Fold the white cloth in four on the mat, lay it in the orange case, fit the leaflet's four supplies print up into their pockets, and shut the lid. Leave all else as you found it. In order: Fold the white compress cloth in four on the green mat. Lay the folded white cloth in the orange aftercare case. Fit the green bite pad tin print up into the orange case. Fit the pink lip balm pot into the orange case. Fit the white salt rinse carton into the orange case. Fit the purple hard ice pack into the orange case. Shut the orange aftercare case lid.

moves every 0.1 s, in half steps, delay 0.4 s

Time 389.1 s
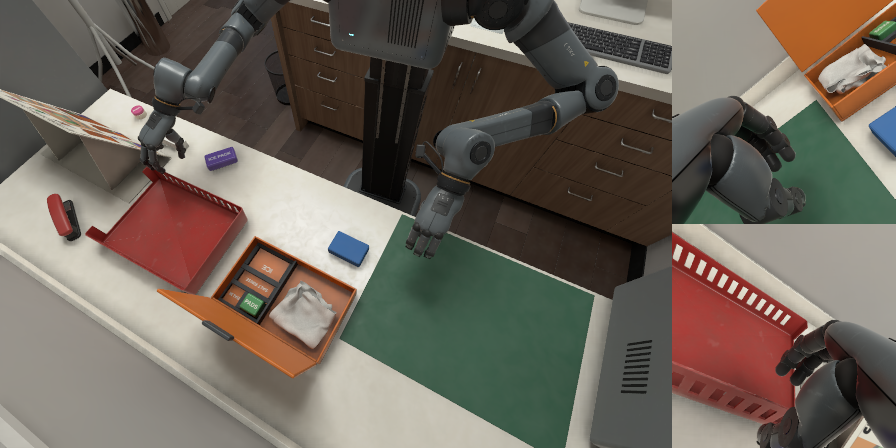C563 R371671394490599489435485425053t517512624i527581625m506582625r487540567e430636501 L540667322492598484546518587027t517475623i525432624m506431625r485431621e634632394

R417502599505504497500
R419502597506504495500
R417500599506504495500
R417500597505504497500
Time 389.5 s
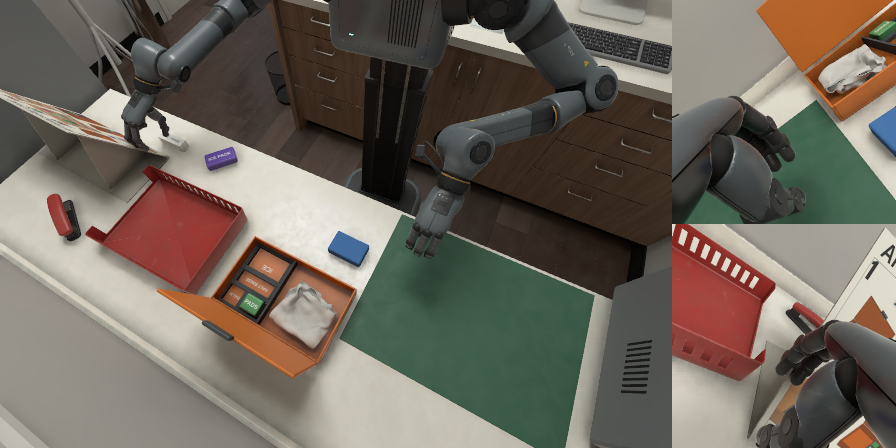C563 R355671413493599492433489426053t517512624i527581625m506582625r487540567e430629507 L540667322492598484546518587027t517475623i525432624m506431625r485431621e634632394

R417500597505504497500
R420508595505504497500
R426522589505504497500
R440538570505504497500
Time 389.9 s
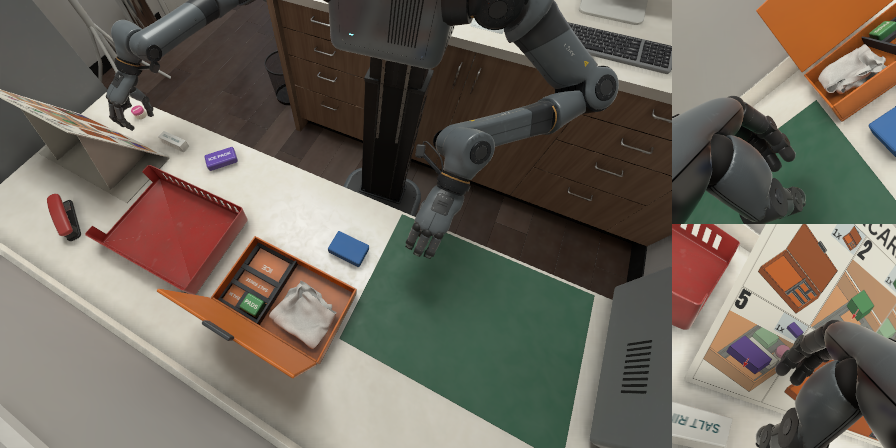C563 R338672434496600495431494428053t517512624i527581625m506582625r487540567e427623509 L540667322492598484546518587027t517475623i525432624m506431625r485431621e634632394

R462554545505502497500
R481550522504502499500
R493528508
R499506502
